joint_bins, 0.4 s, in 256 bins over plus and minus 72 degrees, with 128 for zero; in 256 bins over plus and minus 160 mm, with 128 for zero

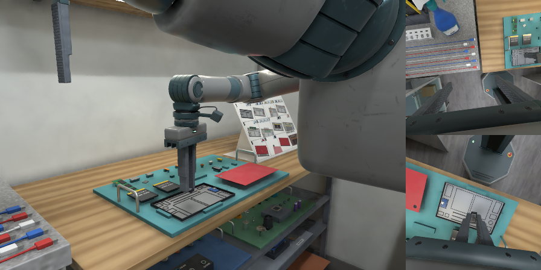R joints 77 20 -90 117 77 -92 87, 469 -15 61, 0 -1 -100, -16 99 -1, 18. L joints 123 67 -95 122 -66 104 -122, 439 367 349, 0 0 -100, 0 -100 0, 128. Torso joints 697. Base. Camera -35 497 345, 65 -74 -20, -75 -66 0

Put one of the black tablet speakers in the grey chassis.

123 116 126 126 123 126 152 31 128 128 128 128 128 128 128 255 128 128 128 128
